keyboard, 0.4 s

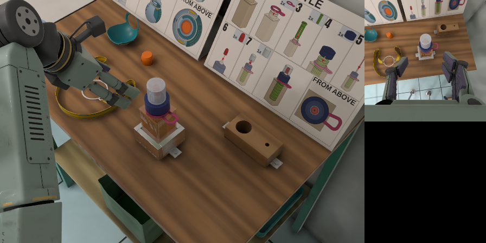R -129 591 535, 45 82 34, 60 0 -80, 80. Camera 863, 0 80 60, 100 0 0

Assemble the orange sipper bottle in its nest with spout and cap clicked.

esc
